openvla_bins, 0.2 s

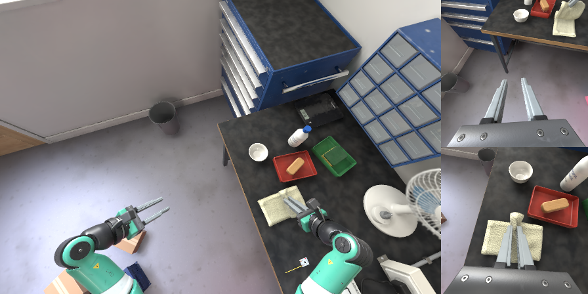R 263 206 626, -21 -16 96, 92 -37 14, 9. L -206 205 577, 51 -13 85, 64 72 -28, 30. Base. Head 0 69. Camera 1511, 0 -36 -93

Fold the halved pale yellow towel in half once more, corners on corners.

118 138 143 128 128 128 24 128 128 128 128 128 128 97 128 128 128 128 128
